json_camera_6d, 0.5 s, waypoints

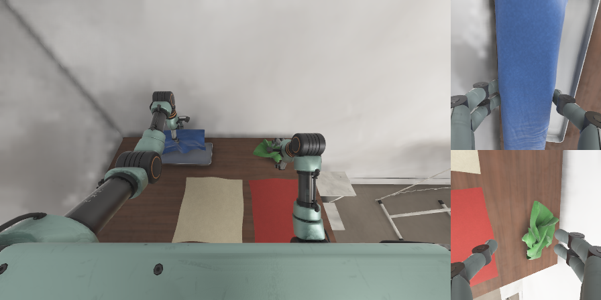R 229 22 674, -5 16 99, 0 -99 16, 80, tips 0 -49 146, 12 48 147, -12 48 147. L -255 -84 821, -1 53 85, 0 85 -53, 65, tips 0 42 145, 12 -40 147, -12 -39 147. Base. Head 0 55. Camera 1558, 1 -57 -83
{"right": {"position": [0.229, 0.022, 0.674], "rotation": [-0.999, -0.008, -0.052, 0.000, -0.986, 0.164], "gripper": 0.080, "thumb": [0.000, -0.049, 0.146], "index": [0.012, 0.048, 0.147], "middle": [-0.012, 0.048, 0.147]}, "left": {"position": [-0.255, -0.084, 0.821], "rotation": [1.000, 0.004, 0.005, -0.001, 0.850, -0.526], "gripper": 0.065, "thumb": [0.000, 0.042, 0.145], "index": [0.012, -0.040, 0.147], "middle": [-0.012, -0.039, 0.147]}, "base": [0.000, 0.000, 0.000], "head": [0.001, 0.959]}

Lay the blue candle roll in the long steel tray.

{"right": {"position": [0.229, 0.023, 0.674], "rotation": [-0.999, -0.009, -0.053, 0.000, -0.986, 0.165], "gripper": 0.080, "thumb": [0.000, -0.049, 0.146], "index": [0.012, 0.048, 0.147], "middle": [-0.012, 0.048, 0.147]}, "left": {"position": [-0.254, -0.081, 0.826], "rotation": [1.000, 0.004, 0.005, -0.001, 0.850, -0.526], "gripper": 0.050, "thumb": [0.000, 0.033, 0.144], "index": [0.012, -0.033, 0.146], "middle": [-0.012, -0.033, 0.146]}, "base": [0.000, 0.000, 0.000], "head": [0.002, 0.959]}
